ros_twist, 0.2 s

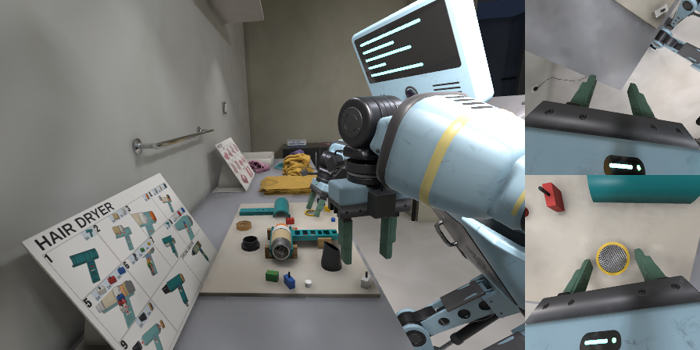R 469 -269 28, 34 14 -93, 38 -92 0, 76. L 368 339 194, 0 0 -100, -94 -35 1, 58. Base. Camera 441 748 424, 21 -95 -23, -98 -21 -5

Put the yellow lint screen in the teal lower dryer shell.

right_twist: {linear: {x: 0.000, y: 0.002, z: -0.008}, angular: {x: 0.00, y: 0.00, z: 0.00}}
right_gripper: {position: 0.076}
left_twist: {linear: {x: 0.000, y: 0.000, z: 0.000}, angular: {x: 0.00, y: 0.00, z: 0.00}}
left_gripper: {position: 0.058}
cmd_vel: {linear: {x: 0.000, y: 0.000}, angular: {z: 0.00}}
